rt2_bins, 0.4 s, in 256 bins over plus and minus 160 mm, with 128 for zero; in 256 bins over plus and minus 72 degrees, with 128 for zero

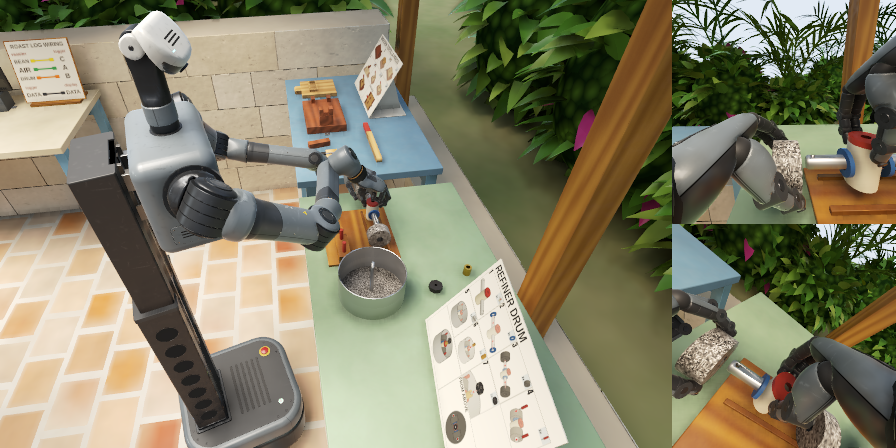R 620 85 98, -2 0 -100, 96 -29 -2, 35, tips 17 20 124, 26 71 125, 6 72 124, -14 43 56. L 647 195 67, 29 -65 -70, -94 -4 -35, 72, tips 15 -1 124, 27 -87 125, 6 -93 124, -13 -42 57. Base. Camera 83 -892 1011, 28 68 -67, 92 -39 -2

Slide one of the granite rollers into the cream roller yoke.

0 128 128 124 128 128 128 201 128 128 128 128 128 128 128 128 128 128 128 128 128 128 128 128 128 128 103 128 128 128 128 128 128 128 128 128 128 128 128 128 128 128
